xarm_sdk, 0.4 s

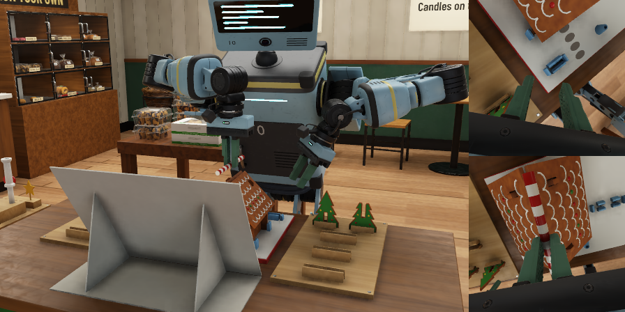R 524 37 201, -1 0 -100, -4 -100 0, 11. L 386 179 129, 13 -45 -88, -72 -65 23, 35. Base. Camera 1628 480 515, -90 -35 -24, -36 93 -1
right.set_servo_cartesian([523.8, 36.8, 201.4, 180.0, 0.7, -2.1])
right.set_gripper_position(82)
left.set_servo_cartesian([386.4, 179.0, 128.9, 165.3, -24.2, -41.8])
left.set_gripper_position(270)
base.move(0.0, 0.0, 0.0)

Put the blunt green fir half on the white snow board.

right.set_servo_cartesian([524.9, 41.0, 182.6, 180.4, 0.4, 1.0])
right.set_gripper_position(0)
left.set_servo_cartesian([385.2, 243.1, 155.7, 173.2, -16.9, -60.0])
base.move(-0.1, 0.0, 0.0)
